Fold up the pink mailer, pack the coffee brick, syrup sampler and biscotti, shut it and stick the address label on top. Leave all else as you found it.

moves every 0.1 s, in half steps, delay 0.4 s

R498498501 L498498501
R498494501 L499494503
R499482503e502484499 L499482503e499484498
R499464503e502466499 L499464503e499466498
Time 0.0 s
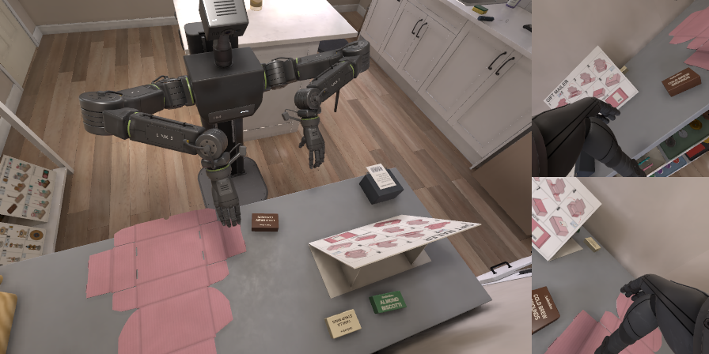C557 R487659330500600500536500407080t513490603i518589604m503590605r489590602l476588586e404612371 L549669389500600500463500593081t513510603i518411604m503410605r489410602l476412586e591618468

R499446503e502452499 L498446501e499450498
R496438502e502446499 L498438501e499446498
R496438502e502446499 L498438501e499444498
R498440501e502446499 L498440501e499444498
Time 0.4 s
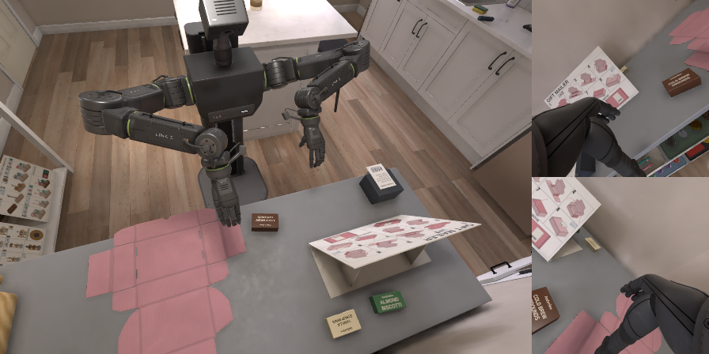C557 R487657330500600500536500407080t513490603i518589604m503590605r489590602l476588586e404611371 L549668389500600500463500593081t513510603i518411604m503410605r489410602l476412586e591617468

R499444503e502446499 L498444501e499446498
R499446503e502448499 L499446503e499446498
R499448503e502448499 L497448504e499448498
R498452501e502452499 L497452504e501450497
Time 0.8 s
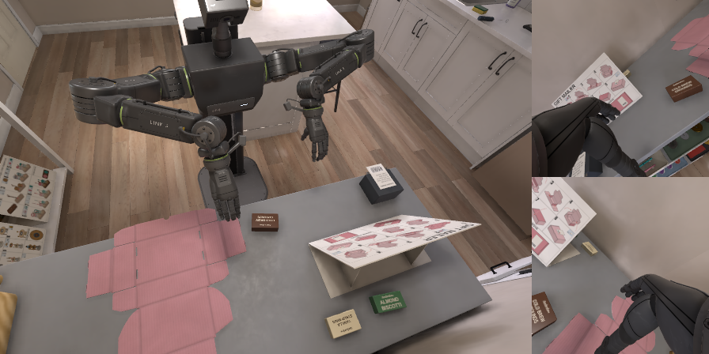C557 R486647330500600500536500407080t513490603i518589604m503590605r489590602l476588586e404602371 L549657389500600500463500593081t513510603i518411604m503410605r489410602l476412586e591609468

R498464501e503458496 L498464501e502456495
hold
L498494501
hold
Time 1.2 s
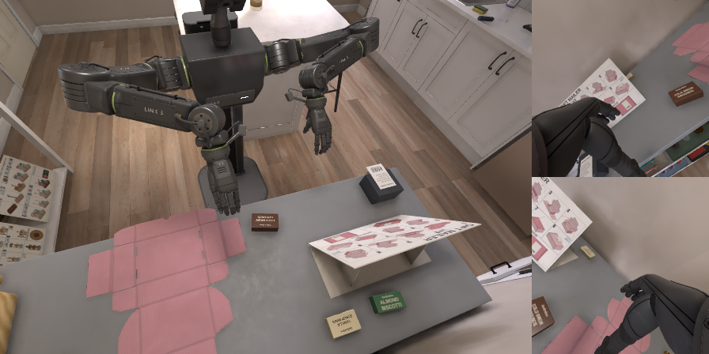C557 R486638330500600500536500407080t513490603i518589604m503590605r489590602l476588586e404593371 L549648389500600500463500593081t513510603i518411604m503410605r489410602l476412586e591599468

hold
hold
hold
B501496500
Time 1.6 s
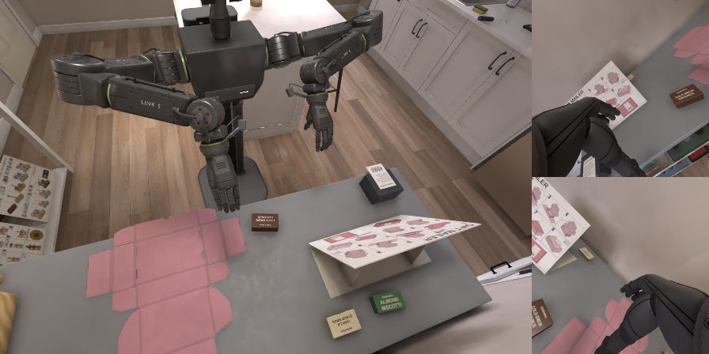C557 R487635330500600500536500407080t513490603i518589604m503590605r489590602l476588586e404588371 L549645389500600500463500593081t513510603i518411604m503410605r489410602l476412586e591594468

B503487499
R496500500 B506476497
B509466496
B511456495
B512448494
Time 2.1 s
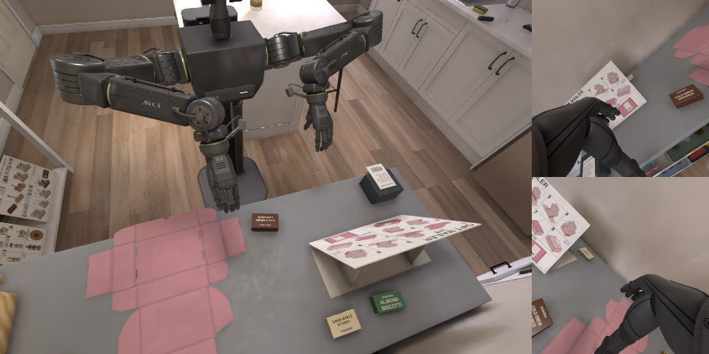C557 R486634330500600500536500407080t513490603i518589604m503590605r489590602l476588586e403588371 L548645389500600500463500593081t513510603i518411604m503410605r489410602l476412586e591594467

B514442493
B515438493
L499498503 B516436493
B516435493
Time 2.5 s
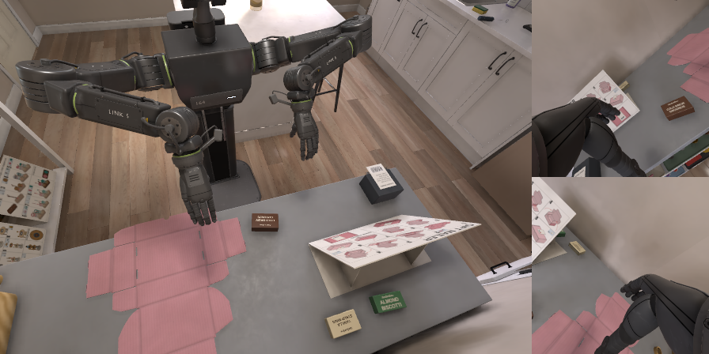C557 R470635319500600500535500406080t513490603i518589604m503590605r489590602l476588586e390588363 L533645378500600500465500593081t513510603i518411604m503410605r489410602l476412586e579593457

B516436493
B515439493
B513444494
B512451495
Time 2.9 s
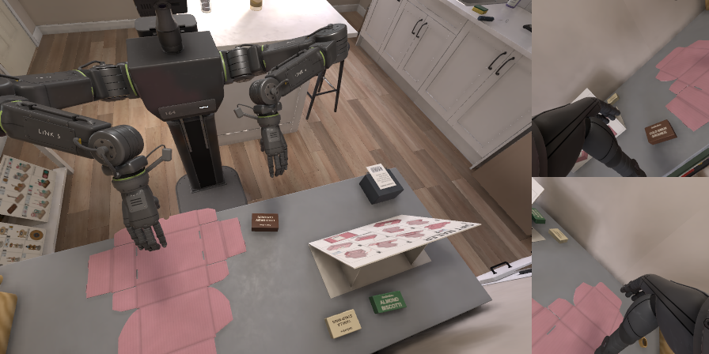C557 R444634304500600500533500406080t513490603i518589604m503590605r489590602l476588586e366588349 L509645361500600500467500594081t513510603i518411604m503410605r489410602l476412586e556594440

B510460496
B508470496
B505480497
B502490499
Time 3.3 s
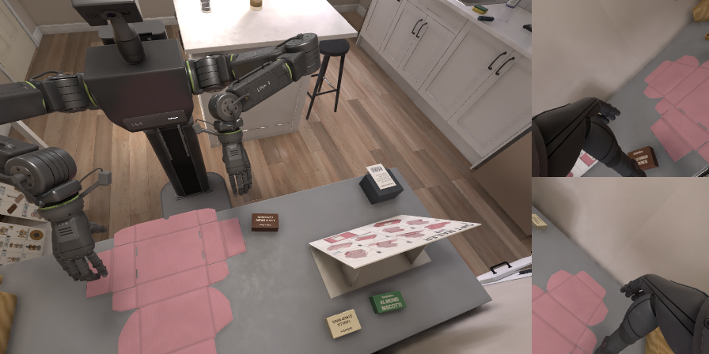C557 R419635288500600500531500405080t513490603i518589604m503590605r489590602l476588586e341588336 L484645344500600500468500595081t513510603i518411604m503410605r489410602l476412586e534594423

hold
hold
hold
hold
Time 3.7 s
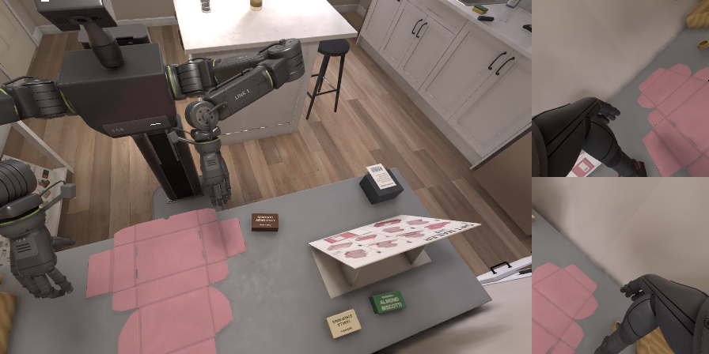C557 R407635282500600500530500405080t513490603i518589604m503590605r489590602l476588586e328588329 L473645337500600500469500595081t513510603i518411604m503410605r489410602l476412586e521594414

hold
hold
hold
hold
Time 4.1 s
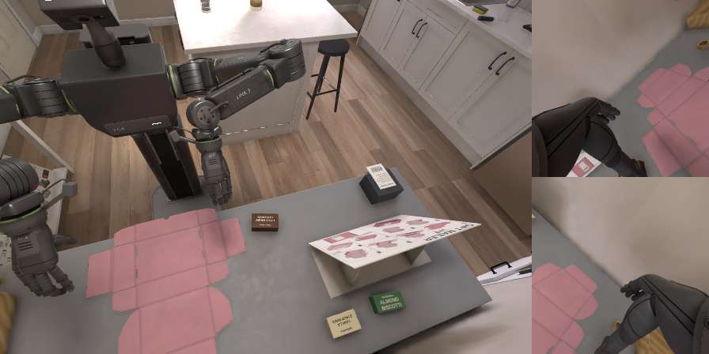C557 R408634283500600500531500405080t513490603i518589604m503590605r489590602l476588586e328588329 L474645338500600500469500595081t513510603i518411604m503410605r489410602l476412586e521594413

hold
hold
hold
hold
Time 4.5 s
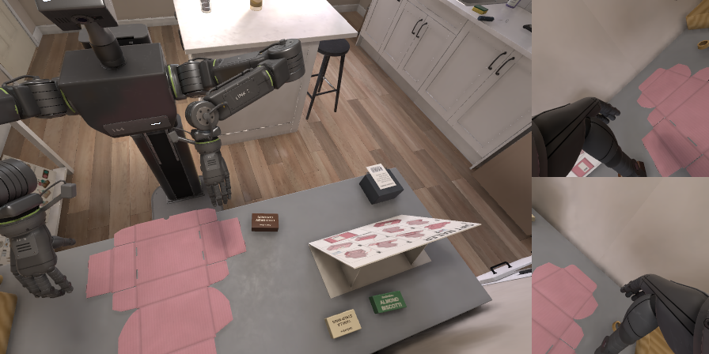C557 R408635282500600500531500405080t513490603i518589604m503590605r489590602l476588586e328588329 L473645338500600500469500595081t513510603i518411604m503410605r489410602l476412586e521594413

Li499500500m500511500r500504501
Li497500500m500533492r500524499l501513505
Li496500500m501548473r501551481l504539502
Li496500500m502541461r502551460l506554482
Lm502522465r502532456l505542462
Lr502509470l503518463
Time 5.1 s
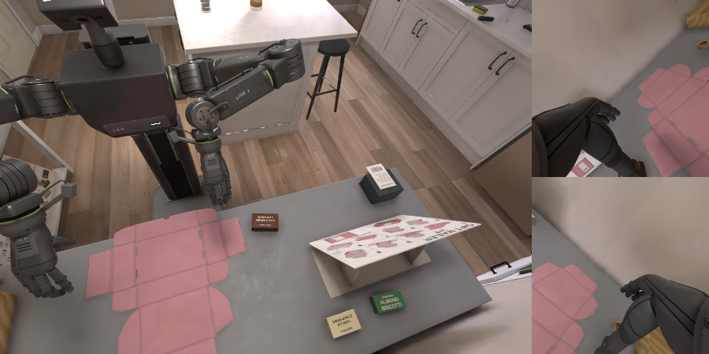C557 R408635282500600500531500405080t513490603i518589604m503590605r489590602l476588586e328588329 L474645338500600500469500595081t513510603i517411604m503416605r489412603l476412586e521594413

Lm500501493
Lr500499497l500499495
Lr500500499l500500498
Ri499500500m500489500r500496501
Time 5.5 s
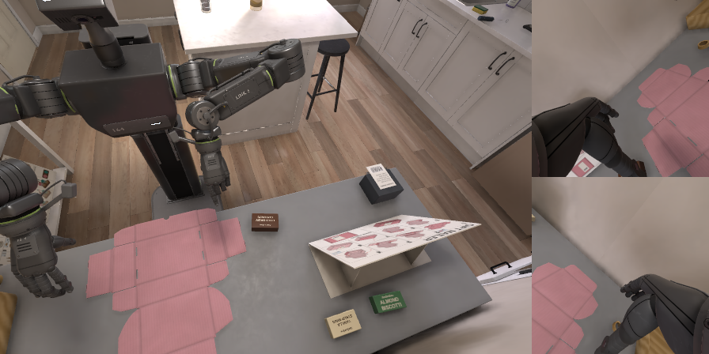C557 R408634282500600500531500405080t513490603i518589604m503590605r489590602l476588586e328588329 L474645338500600500469500595061t513510603i513412604m505463566r491467563l482469564e521594413

Ri497500500m500467492r500476499l501487505 Lr500500499
Ri496500500m501452473r501449481l504461502
Ri496500500m502459461r502449459l506446482
Rm502478465r503469456l505458462
Rl503482463
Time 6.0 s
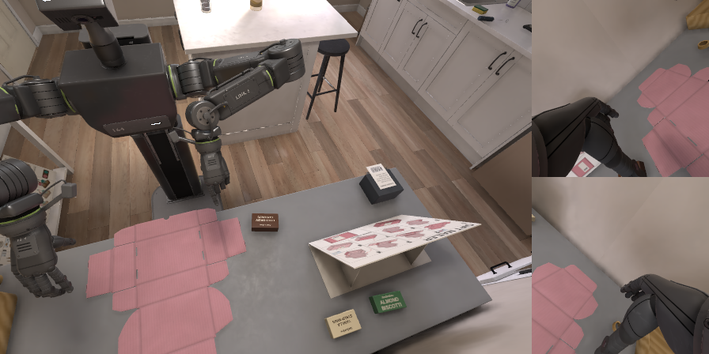C557 R408634282500600500531500405080t513490603i517589604m503584605r489588603l476588586e328588329 L474645338500600500469500595060t513511603i513412604m505463563r492467556l482467551e521594413

Rm500499493r500500489
Rm500500498r500500496l500501495
R495508503500494500500t500504501i500495501l500500497 L502506499500506500500t500496501i500505501
R483528502499480498500t500508500i500490497 L510522493498520501500t500492501i500510497
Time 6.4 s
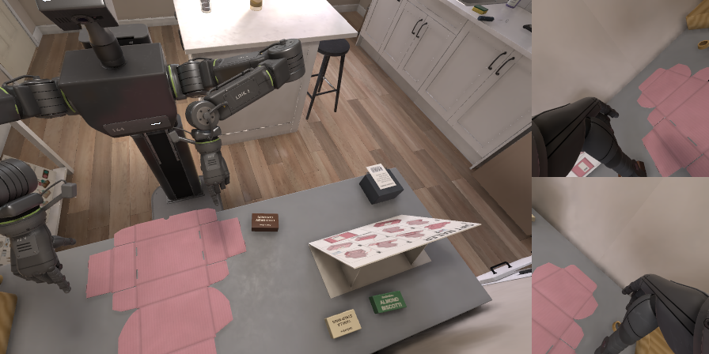C557 R408634282500600500531500405060t513490603i513588604m505537566r492533562l482531564e328588329 L474645338500600500469500595060t513511603i513412604m505463563r492466556l482467551e521594413

R471548501498468496500t500511496i500488492 L518540486496532500500t500489496i500512492
R462562501497460495500t500513490i500491489 L522550482494540501500t500487490i500509489
R460566501497456495500t500513487i500491488 L521554480494544501500t500488487i500509488
R460568501497456495500i500497494 L521554480495546503500t500490489i500503494
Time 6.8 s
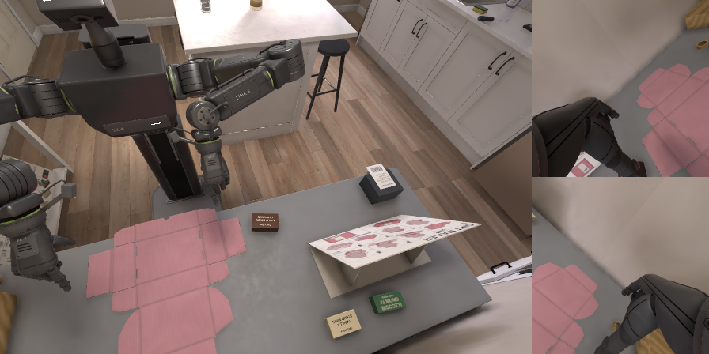C557 R407635282500600500532500405056t513491604i513584605m505537563r492534556l482533551e327588329 L474646337500600500471500596057t513509604i513416605m505463563r492466556l482467551e521594413

R460568501497456495500i500496496e446552510 L524554481495546503500t500495494i500504496
R461568502497456495500t500501500i500499499e452548511 L526554480495546503500t500498499i500501499e510544511
R462566501497456495500t500506500i501493497m500500498r500500499l501500499e457544513 L526554480494544501500t500494500i501509498m500500498r500500498l501500498
R462566501497456495500t500501500i500499500m500500499r500501500l501500500 L524554481494544501500t500499500i500501500m501500500r500499500l501500499
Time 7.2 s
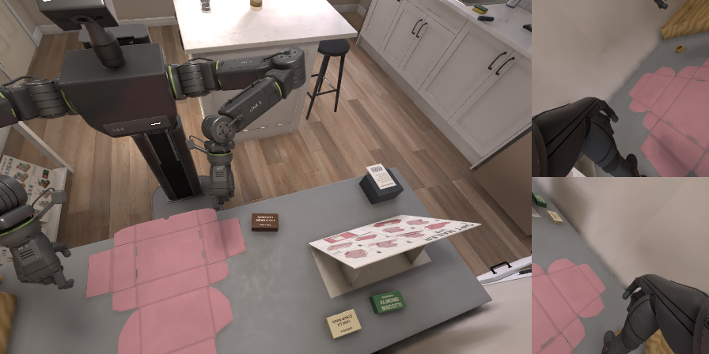C557 R402646282502600499553498416033t513507594i513570594m505537563r492534555l482533550e318596329 L477654334499600498494502600034t513493594i513430594m505463563r492466556l482467551e524602417

R462566500497456495500t500506498i500495499m500500499r500500499l500500499 L524554481494544501500t500500499r500500501
R460566501497456495500t500498499i499503501m500500501r500500501l500500501 L526554480492544502500m500500501r500500501
R460566501495454496500 L526554480494544501500e501532477
R460568501495454496500 L526552480494544501500
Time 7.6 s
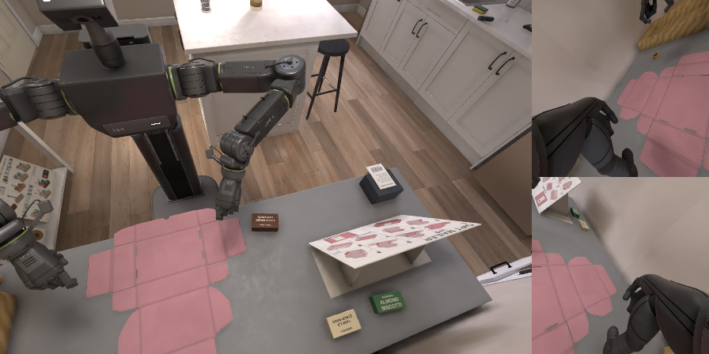C557 R396657282505600498574495433026t513512592i513565591m505537562r492534555l482533549e309604331 L481664330497600496521504598026t513487591i513435591m505463562r492466555l482467550e526609419

R462568501495454496500i500501500 L526552480494546501500
R462568501497456495500 L525554478492546502500
R464566501497456495500 L523554479492546502500
R462566500497456495500 L523554479494544501500
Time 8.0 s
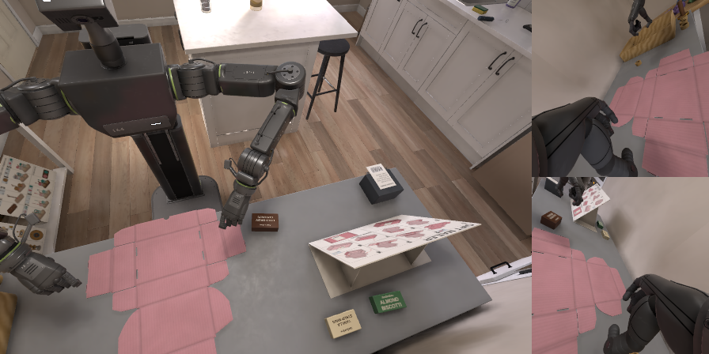C557 R389669282509600498589491454027t513512591i513567591m505537562r492534556l482533550e304613333 L486673326494600494546508589028t513489590i513433592m505463563r492466556l482467550e526613417

R464570501495456496500 L520556483494542501500
R469578500496462497500 L519566484494538501500
R476588501496470497500e521544489 L514580488495530503500e485546449
R485604501499482498500e528544485 L510598493496518502500
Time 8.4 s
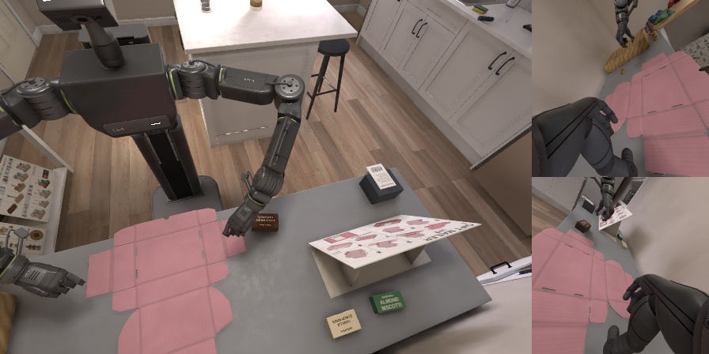C557 R383681282512599499597488479028t513511591i513567591m505537562r492534556l482533550e301622334 L490683322491599493568511573028t513489590i513433592m505463563r492466555l482467550e526620411

R492600502e528544488 L505598497
R497568504e520536492 L501568502499502498500
R497532504498500501500e508518498 L499532503
hold
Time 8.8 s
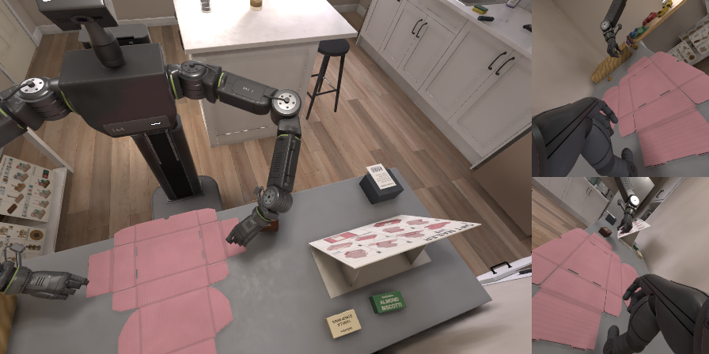C557 R378695282514599501599486500028t513511591i513567591m505537562r492534556l482533550e303630333 L493695319488599493581514557028t513489590i513433592m505463563r492466555l482467550e524628403

hold
hold
hold
hold
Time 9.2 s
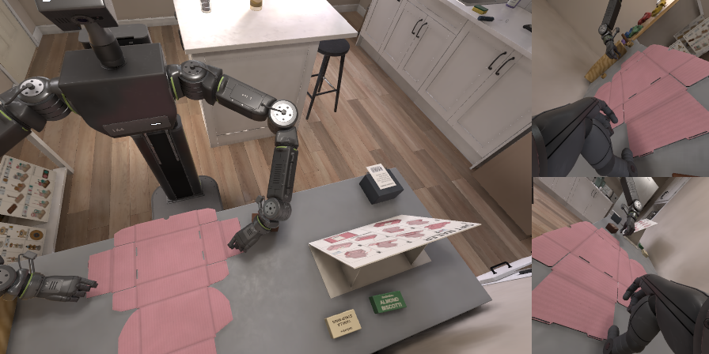C557 R377706282514599501599486502028t513511591i513567591m505537562r492534556l482533550e306636332 L493706319488599492582514555028t513489590i513433592m505463563r492466555l482467550e522633399

hold
R499496503
L499496503
hold
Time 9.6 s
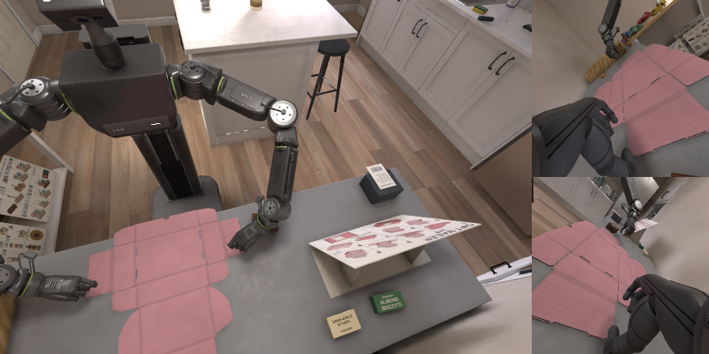C557 R377706282514599501599486502028t513511591i513567591m505537562r492534556l482533550e306636332 L493706319488599492582514555028t513489590i513433592m505463563r492466555l482467550e522634399

L499498503
hold
hold
hold
Le498522505
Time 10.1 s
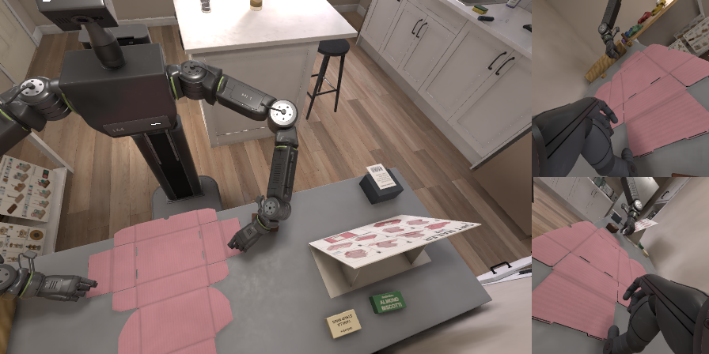C557 R377706282514599501599486502028t513511591i513567591m505537562r492534556l482533550e306636332 L493706319488599492582514555028t513489590i513433592m505463563r492466555l482467550e522633399

Le497536513
Le495548516
Le494548514
Le491550514
Le489550510
Le488548511
hold
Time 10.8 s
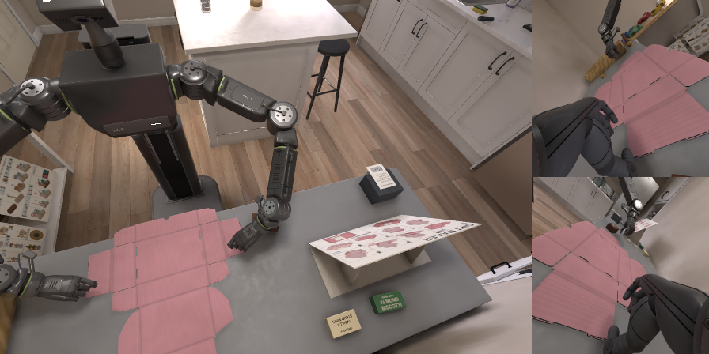C557 R377706282514599501599486502028t513511591i513567591m505537562r492534556l482533550e306636332 L493706319488599492583514555028t513489590i513433592m505463563r492466555l482467550e522638401

hold
hold
hold
hold
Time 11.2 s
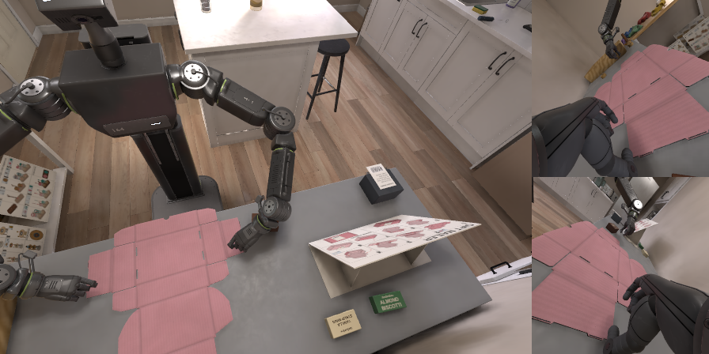C557 R377706282514599501599486502028t513511591i513567591m505537562r492534556l482533550e306636332 L493706319488599493583514555028t513489590i513433592m505463563r492466555l483467550e520646404

Re501514502
Re497528508
Re496538513
R499498503e498544514
Re499548516
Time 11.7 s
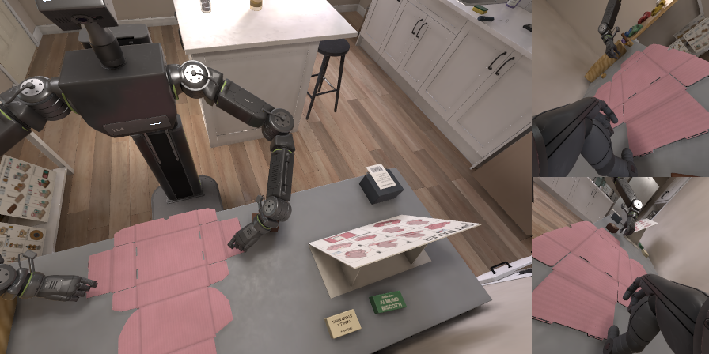C557 R377706282514599501599486502028t513511591i513567591m505537562r492534556l482533550e306636332 L493706319488599492582514555028t513489590i513433592m505463563r492466555l482467550e520648405

Re502550517
Re504546516
hold
hold
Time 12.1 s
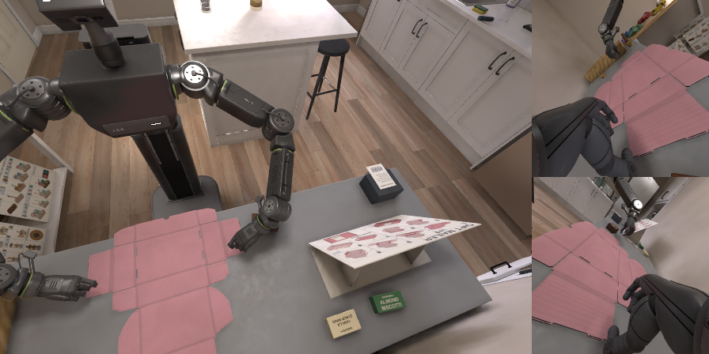C557 R377706282514599501599486503028t513511591i513567591m505537562r492534556l482533550e305641334 L493706319488599492582514555028t513489590i513433592m505463563r492466555l483467550e520648405

hold
hold
R497522499 L498520501
R494544497 L496542500
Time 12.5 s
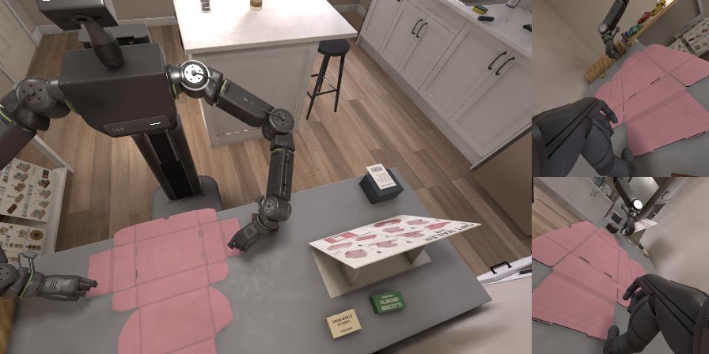C557 R377706282514599501599486502028t513511591i513567591m505537562r492534556l482533550e305648336 L493706319488599492582514555028t513489590i513433592m505463563r492466555l482467550e520648405

R491556496 L493556499
R494552497 L493554499
R495540498 L496542500
R498528501 L498530501
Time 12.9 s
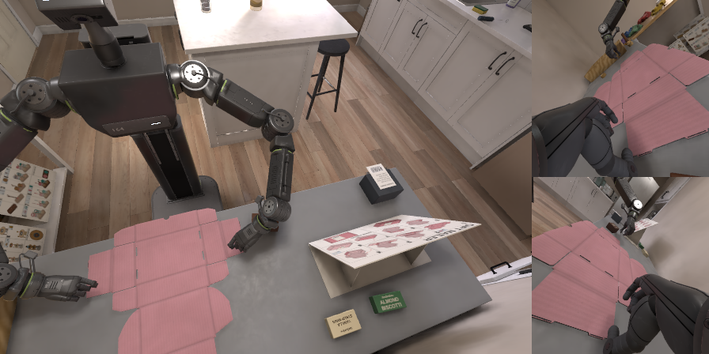C557 R377708282514599501599486502028t513511591i513567591m505537562r492534556l482533550e306649337 L493707319488599492582514555028t513489590i513433592m505463563r492466555l482467550e520648404

R499516503
hold
R499502503
hold
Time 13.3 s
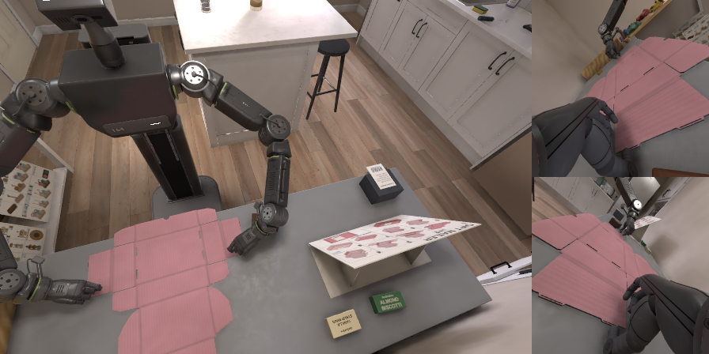C557 R376716281514599501599486502028t513511591i513567591m505537562r492534556l482533550e308653337 L492716318488599493582514555028t513489590i513433592m505463563r492466555l482467550e517653403

hold
R505500504 L496500500t500501500
R509500504 L490498498
R514500506 L485498497
R514498506 L485498497
R512498505
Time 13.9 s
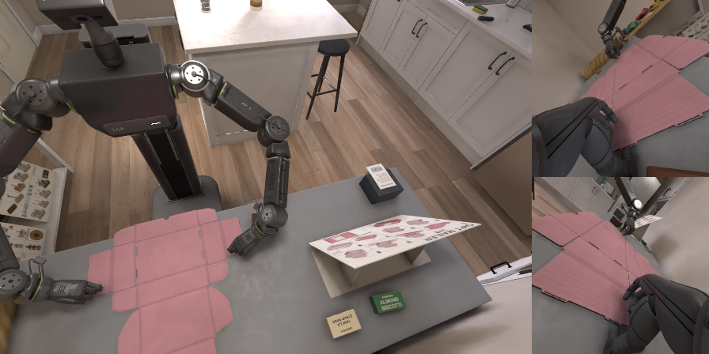C557 R376717281514599501599486502028t513511590i513567591m505537562r492534556l482533550e309654337 L492718318488599492582514555028t513488590i513433592m505463563r492466555l483467550e517654402

Rt501500500 L493498499
hold
Rt502502500 Lt501498500
hold
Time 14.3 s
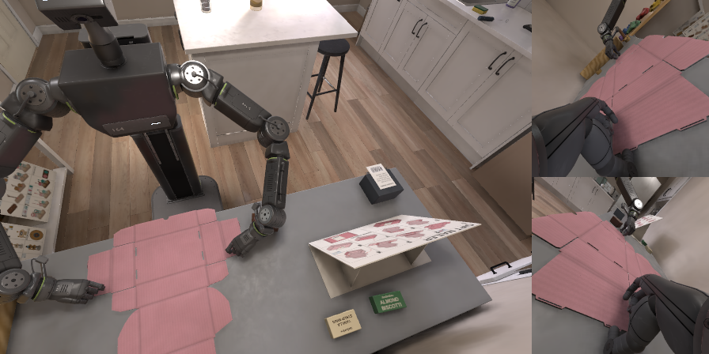C557 R378717282514599501599486502029t512510591i513567591m505537562r492534556l482533550e309654336 L491717318489599492582514555030t513490591i513433592m505463563r492466555l482467550e516654402

Rt502503499 Lt501497500
R505494504 L494494501t501496499
R505482504t502504499 L491482500
R507470505 L488470499
R512462505 L485462497t501495498
R520456508t502505498 L478458496
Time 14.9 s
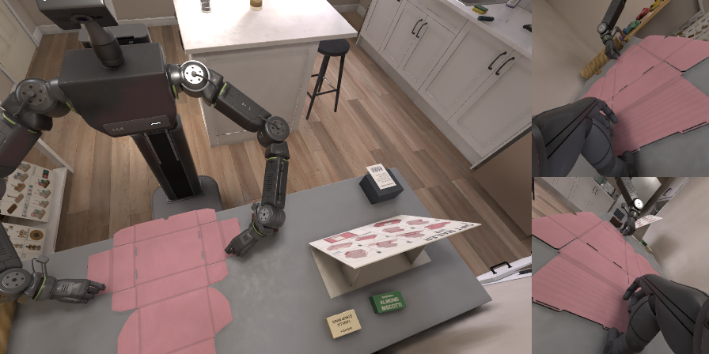C557 R378717282514599501599486503030t512509591i513567591m505537562r492534556l482533550e309654336 L490717318489599492582514555031t513491591i513433592m505463563r492466555l482467550e516654401

R529452512t502506497 L469452491t501494497
R542450516 L457452486t502494497
R553454520 L446454483t503493497
R564466523t503507497 L437466479t503493497
